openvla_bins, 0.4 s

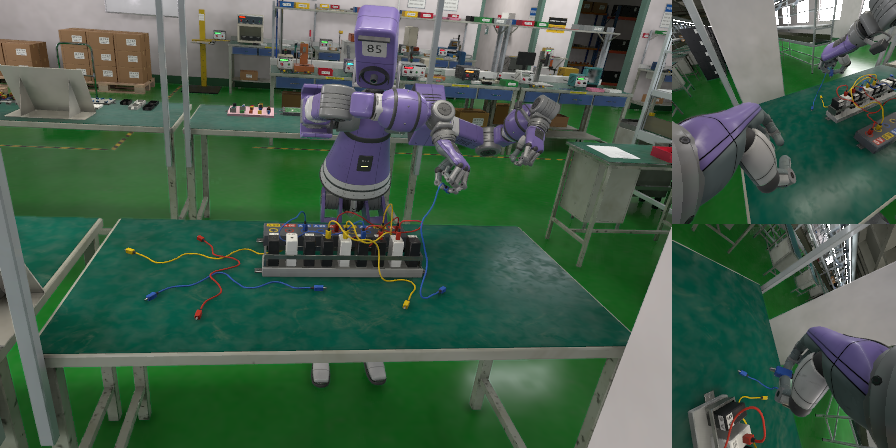R 295 -84 1345, -38 92 9, 67 34 -66, 0, tips 17 36 105, 19 57 107, 7 46 63, -10 43 55. L 566 -189 1586, -51 79 35, 2 -39 92, 9, tips 17 -30 106, 18 -64 108, 7 -44 74, -10 -40 66. Base. Camera 692, 7 -91 -40

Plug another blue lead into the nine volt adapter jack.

128 128 128 128 128 128 1 128 128 128 128 128 128 128 128 128 128 128 128 128 128 128 128 128 128 25 128 128 128 128 128 128 128 128 128 128 128 128 121 120 128
